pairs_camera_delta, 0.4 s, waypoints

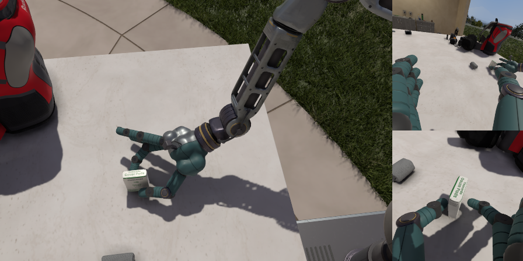R -171 152 1099, -81 52 27, -41 -83 38, 52, tips 0 -41 232, 37 164 207, 0 39 234, -37 159 211. L 216 564 531, -93 -21 31, 31 -90 32, 202, tips 0 120 232, 37 -117 234, 0 -117 234, -37 -117 234. Camera 1065, 1 -53 -85

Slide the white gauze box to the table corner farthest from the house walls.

R: position x=+0 y=+0 z=+0 grip=-12 thumb thumb_x=+0 thumb_y=+6 thumb_z=+0 index index_x=+0 index_y=+0 index_z=-1 middle middle_x=+0 middle_y=-6 middle_z=+0 ring ring_x=+0 ring_y=+4 ring_z=-4 | L: position x=+0 y=+0 z=+0 rotation rx=+0.0 ry=+0.0 rz=+0.0
